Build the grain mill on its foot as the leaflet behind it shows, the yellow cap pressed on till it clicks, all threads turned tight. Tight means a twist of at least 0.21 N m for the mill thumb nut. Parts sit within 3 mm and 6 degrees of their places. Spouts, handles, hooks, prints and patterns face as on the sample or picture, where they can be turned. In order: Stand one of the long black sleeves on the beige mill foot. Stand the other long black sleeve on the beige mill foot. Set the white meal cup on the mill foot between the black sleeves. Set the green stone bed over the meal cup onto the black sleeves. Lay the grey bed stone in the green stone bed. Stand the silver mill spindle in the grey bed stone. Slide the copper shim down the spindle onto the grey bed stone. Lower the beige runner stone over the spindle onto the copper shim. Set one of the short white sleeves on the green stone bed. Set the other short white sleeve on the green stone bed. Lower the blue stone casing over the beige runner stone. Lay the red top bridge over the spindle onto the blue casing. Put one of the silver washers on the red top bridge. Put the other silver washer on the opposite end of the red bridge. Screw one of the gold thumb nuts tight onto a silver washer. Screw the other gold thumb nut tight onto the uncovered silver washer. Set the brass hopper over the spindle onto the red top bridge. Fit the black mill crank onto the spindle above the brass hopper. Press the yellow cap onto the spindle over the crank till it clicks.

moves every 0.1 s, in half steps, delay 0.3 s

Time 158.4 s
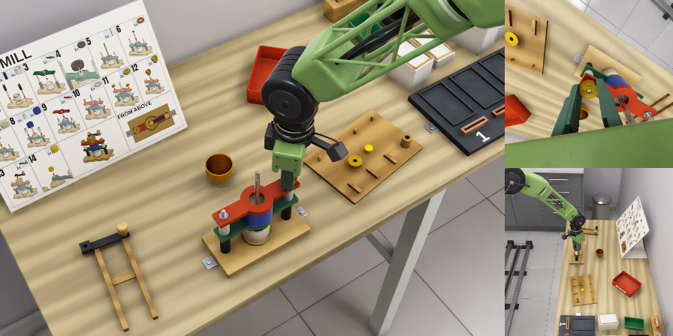C552 R516740431500600500477500403026e587592397

hold
R500494500
R500492500
hold
hold
R500492500500500500510
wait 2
R500504500
R500502500500486500500
R500500500500456500500
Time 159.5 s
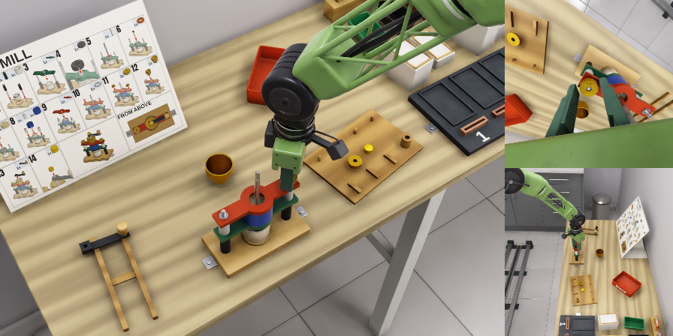C552 R516738431500600500477500403036e588592397

R500500500500430500500
R500502500500420500500
R500500500500418500500
R500500500500418500500
R500500500500418500500
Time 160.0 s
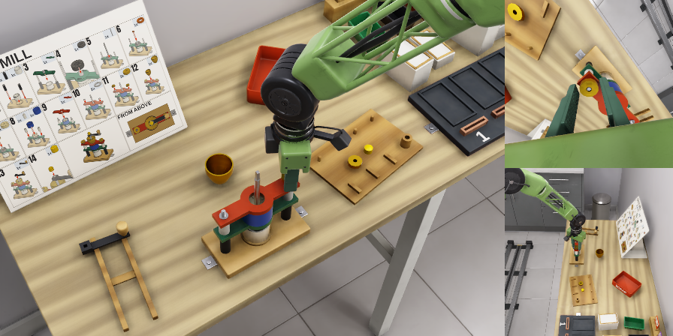C552 R516739431500600500522500402036e588592397

R500500500500418500500
R500500500500418500500
R500500500500418500500
R500500500500418500500
R500500500500418500500
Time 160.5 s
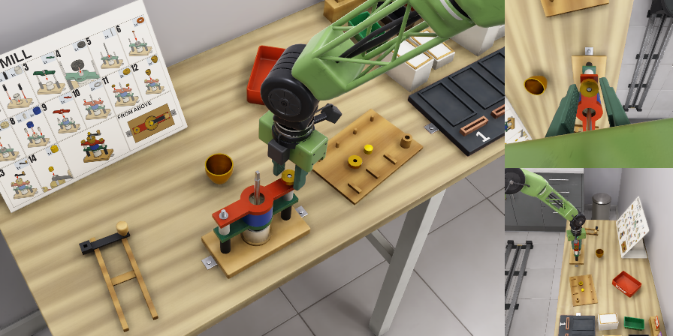C552 R516739431500600500584500446036e587592397

R500500500500418500500
R500500500500418500500
R500500500500418500500
R500500500500418500500
R500500500500418500500
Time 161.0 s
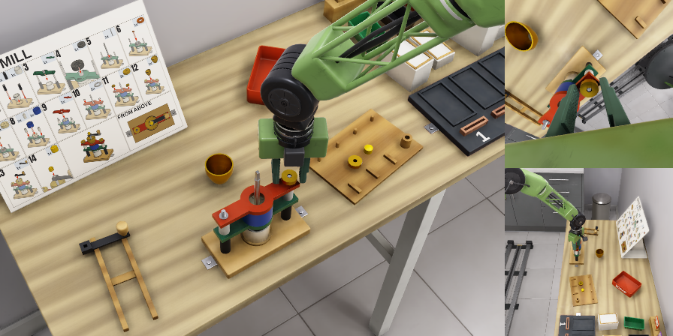C552 R516739432500600500598500520036e587592397

R500500500500418500500
R500500500500418500500
R500500500500418500500
R500500500500418500500
R500500500500418500500
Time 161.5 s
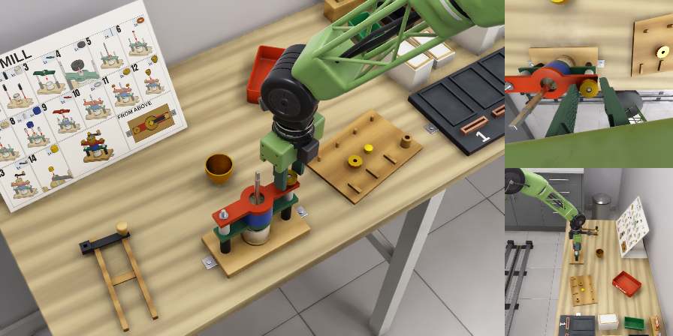C552 R516739432500600500556500583036e587592397

R500500500500420500500
R500500500500420500500
R500500500500418500500
R500500500500418500500
R500500500502418500500
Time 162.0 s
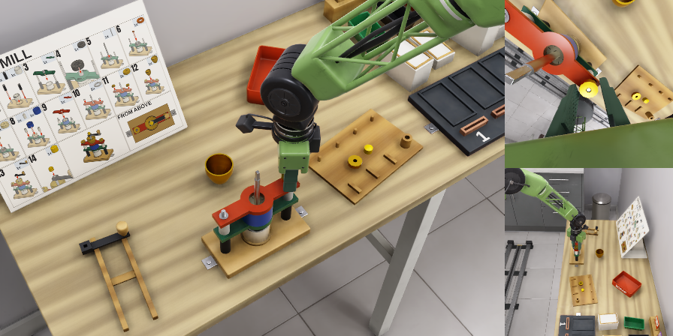C552 R516739432500600500483500599036e587592397

R500500500502418500500
R500498500500418500500
R500500500500418500500
R500500500500418500500
R500500500500418498500
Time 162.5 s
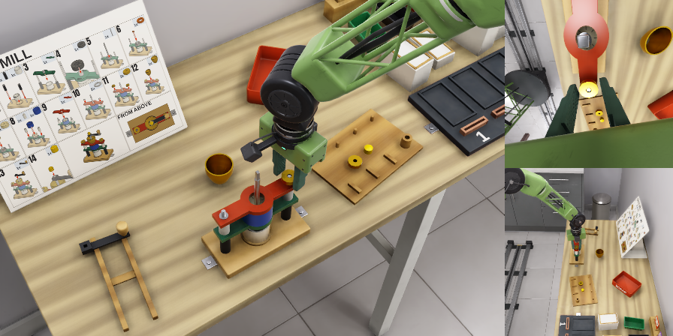C552 R515739431500600500419500558036e587592397

R500500500500418498500
R500500500500418500500
R500500500500428500500
R500502500500446500500
R500502500500468500500
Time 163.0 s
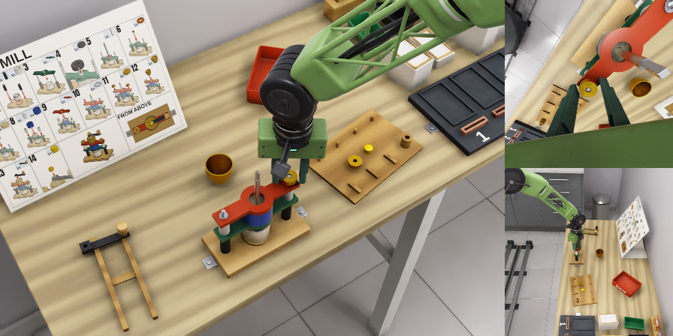C552 R515739431500600500401500485036e587592397

hold
R500500500500498500500
hold
R500500500500500500464
hold
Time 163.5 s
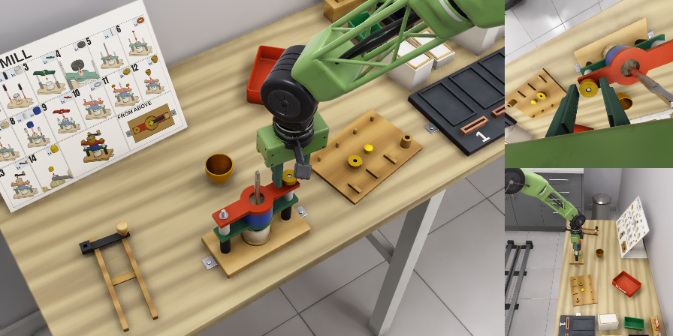C552 R515739431500600501409501459036e587592397

hold
hold
hold
hold
hold
hold
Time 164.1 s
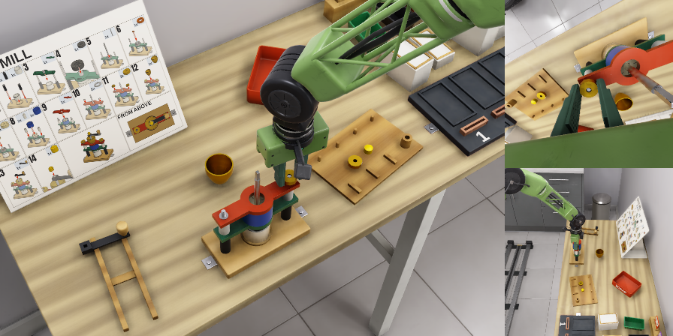C552 R516739432500600501409501459027e587592397

R500500500500534500500
R500500500500568500500
R500500500500582500500
R500500500500582500500
R498500500500582502500
R498500500500582502500
R500500500500582500500
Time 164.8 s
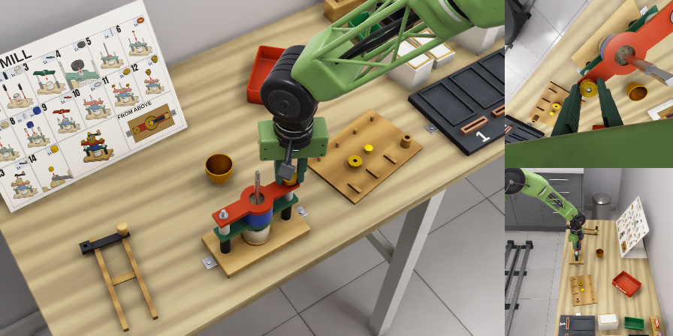C552 R516739432501600500400501506027e587592397

R500500500500582500500
R498500500500582500500
R500500500500582500500
R500500500500582500500
R500500500500582500500
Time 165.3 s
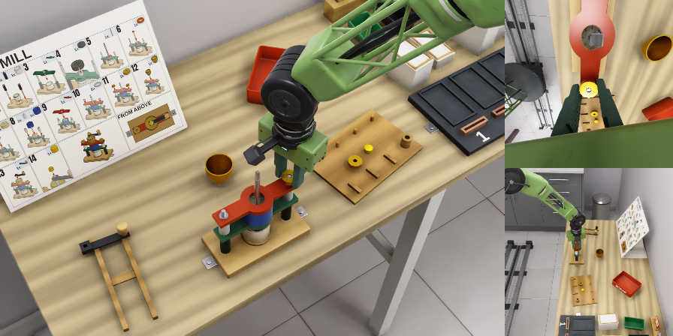C552 R516739431500600500433500574026e587592397

R500500500500582500500
R500500500500582500500
R500500500500582500500
R500500500500582500500
R500500500500582500500
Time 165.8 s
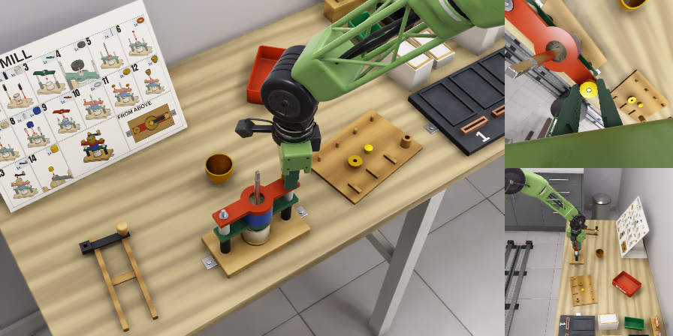C552 R516739431500600500503500600026e587592397

R500500500500582500500
R500498500500582500500
R500498500500582500500
R500498500500582500500
R500498500500582500500
